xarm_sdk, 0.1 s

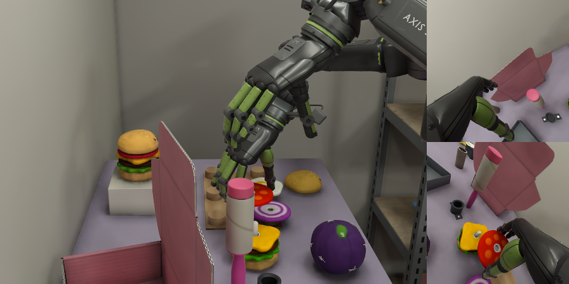R 467 -150 122, 0 0 -100, 93 37 0, 91, tips 15 -8 124, 21 98 126, 4 97 125, -13 94 122, -29 106 101. L 533 113 351, 0 0 -100, -100 0 0, 96, tips 15 12 123, 21 -106 124, 4 -106 125, -13 -107 122, -28 -104 102. Base. Camera 793 759 611, -24 -90 -37, -97 26 1
right.set_servo_cartesian([466.6, -150.1, 122.4, 179.8, 0.0, 111.4])
right.set_gripper_position(802)
right.move_thumb(15.3, -8.0, 124.2)
right.move_index(21.1, 98.3, 126.4)
right.move_middle(4.3, 96.8, 125.1)
right.move_ring(-12.7, 93.8, 121.6)
right.move_little(-28.6, 106.4, 101.0)
left.set_servo_cartesian([533.0, 113.3, 350.9, 179.8, 0.1, -89.9])
left.set_gripper_position(850)
left.move_thumb(15.1, 12.0, 123.1)
left.move_index(21.1, -105.6, 124.2)
left.move_middle(4.0, -106.2, 125.3)
left.move_ring(-12.5, -106.9, 121.5)
left.move_little(-28.1, -104.4, 102.2)
base.move(0.0, 0.0, 0.0)

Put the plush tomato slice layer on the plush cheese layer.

right.set_servo_cartesian([469.0, -107.1, 120.2, 179.9, -0.1, 114.4])
right.set_gripper_position(670)
right.move_thumb(15.4, 9.6, 126.8)
right.move_index(20.7, 92.1, 127.2)
right.move_middle(4.0, 89.6, 125.0)
right.move_ring(-12.8, 93.4, 121.6)
right.move_little(-27.6, 104.3, 102.0)
left.set_servo_cartesian([533.1, 113.8, 350.7, 179.8, 0.0, -89.9])
